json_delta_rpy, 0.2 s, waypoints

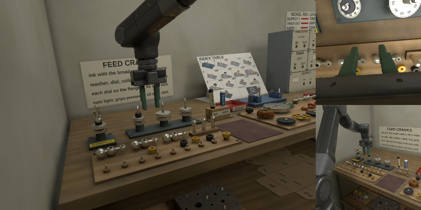R 641 224 980, 0 0 -100, 2 -100 0, 35. Camera 19 415 1129, 92 -32 -22, -35 -93 -8

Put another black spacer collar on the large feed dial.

{"arm": {"position": {"x": -41.4, "y": -18.1, "z": -16.1}, "rotation": {"roll": -0.1, "pitch": 0.3, "yaw": 0.0}, "grip": 0.33}}
